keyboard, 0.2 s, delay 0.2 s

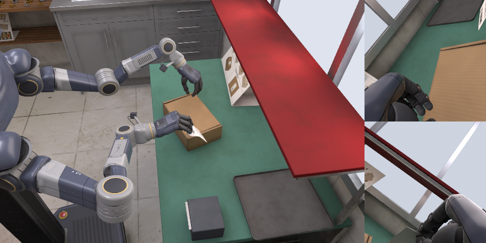R 9 777 736, 74 62 26, 58 -79 20, 0, tips 15 39 123, 21 49 125, 4 52 124, -12 46 121, -27 49 109. L 27 838 1001, 0 100 0, -92 0 40, 12, tips 15 -33 124, 21 -61 125, 4 -60 125, -13 -61 122, -28 -63 109. Base. Camera 982, -1 72 70, 100 1 0

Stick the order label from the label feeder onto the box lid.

R> d2 f1 w49 q2 l1 L> x1
